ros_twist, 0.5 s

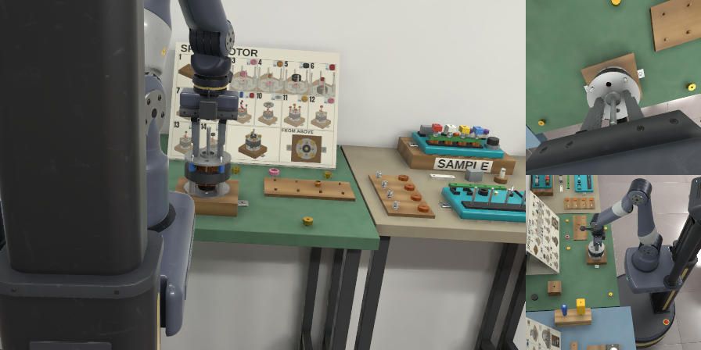R 333 -122 115, 0 0 -100, -4 -100 0, 37. Base. Camera -681 -148 491, 92 -8 -38, -6 -100 7

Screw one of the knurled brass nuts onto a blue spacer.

twist: {linear: {x: 0.065, y: -0.001, z: 0.055}, angular: {x: 0.00, y: 0.00, z: 0.00}}
gripper: {position: 0.031}
cmd_vel: {linear: {x: 0.000, y: 0.000}, angular: {z: 0.000}}
